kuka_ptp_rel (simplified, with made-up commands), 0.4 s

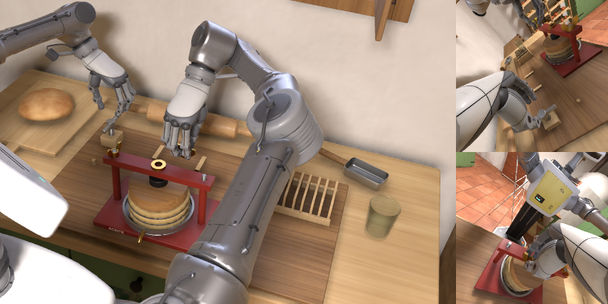R joints 105 32 -105 54 -30 107 46, 601 -45 201, -3 2 -100, -99 15 3, 8, tips 17 39 133, 26 63 135, 6 64 135, -12 59 131. L joints 89 48 -76 54 131 -78 -69, 765 234 128, 0 0 -100, -1 100 0, 36, tips 14 -24 134, 25 -77 135, 7 -77 135, -12 -78 131. Torso joints 654. Base. Camera -257 -379 929, 75 21 -62, 33 -94 7

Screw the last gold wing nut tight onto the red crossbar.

R: PTP_REL {A1 0.68, A2 5.96, A3 0.88, A4 10.54, A5 -7.13, A6 2.26, A7 -9.84}
R: GRIP(0.0)
R: SET_thumb({thumb_x -1.0, thumb_y 0.1, thumb_z 1.0})
R: SET_middle({middle_x -0.2, middle_y 0.0, middle_z 0.9})
L: PTP_REL {A1 -0.03, A2 -0.08, A3 0.03, A4 -0.13, A5 -0.01, A6 -0.03, A7 -0.05}
